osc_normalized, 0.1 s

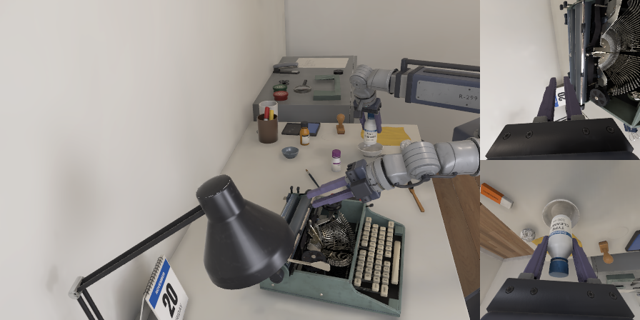R 82 -605 100, -41 -16 -90, 35 -94 0, 43. L 627 -253 197, 55 -68 -49, -31 38 -87, 15. Camera 1157 387 727, -42 -78 -45, -86 51 -8

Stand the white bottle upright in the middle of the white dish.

[0.000, 0.000, 0.000, 0.001, 0.002, 0.003, 0.13, 0.000, 0.000, 0.000, 0.000, 0.000, 0.000, 0.63]
